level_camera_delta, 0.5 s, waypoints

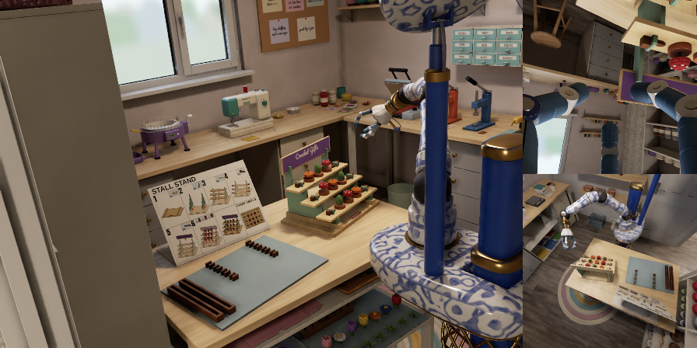R 375 552 2003, -67 63 39, -67 -29 -68, 46, tips 0 -31 147, 27 15 147, -27 15 147. Base. Camera 1661, -3 33 94, 99 10 0

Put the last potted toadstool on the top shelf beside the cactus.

done
